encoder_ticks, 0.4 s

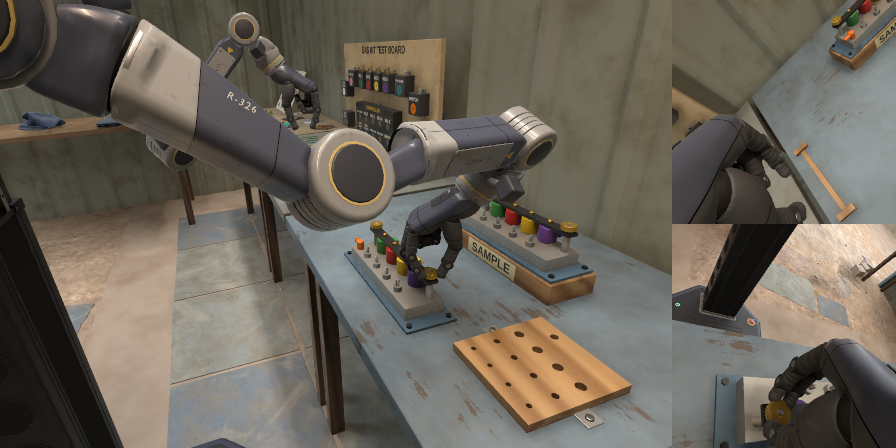R joints 4 59 -32 30 53 -113 -133, 502 -122 84, 0 0 -100, -86 51 0, 15, tips 16 31 124, 24 61 125, 7 62 125, -9 40 59, -20 37 56. L joints 68 43 -43 110 -131 101 172, 430 347 253, 0 0 -100, -98 18 0, 14, tips 15 -26 124, 16 -67 126, 7 -43 74, -10 -40 66, -21 -39 59. Torso joints 635. Base. Camera 192 -610 425, 28 87 -41, 94 -32 -5
2089,2721,1687,2388,2650,765,530,15,16,31,124,24,61,125,7,62,125,-9,40,59,-20,37,56,2819,2535,1562,3305,553,3194,4010,14,15,-26,124,16,-67,126,7,-43,74,-10,-40,66,-21,-39,59,635,0,0,2048

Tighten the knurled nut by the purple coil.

2155,2614,1776,2567,2651,831,822,0,19,60,112,21,47,120,6,47,118,-10,40,58,-19,37,56,2819,2535,1562,3303,554,3193,4009,14,16,-25,124,15,-67,126,7,-43,74,-10,-40,66,-22,-39,59,635,0,0,2048
